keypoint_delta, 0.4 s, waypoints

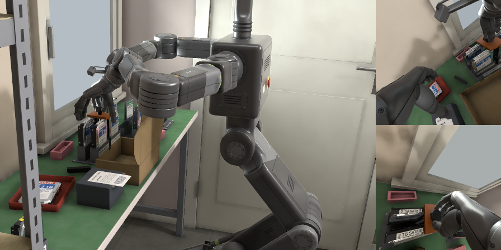R -309 507 1595, 0 100 0, -68 0 73, 25, tips 13 27 123, 23 69 126, 2 66 125, -13 61 121, -28 63 109. L -268 459 1340, 0 100 0, 97 0 -22, 92, tips 15 7 124, 21 -100 125, 4 -101 125, -13 -101 121, -27 -97 106. Base. Camera 1452, 2 33 94, 100 -5 0

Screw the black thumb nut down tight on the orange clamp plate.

R494500499470500504531500496t513533486i497477492m502490496r500500500l500500500 L499501499495500501504500499t500499500i500499500m500500500r500500500l499497498 B500500500
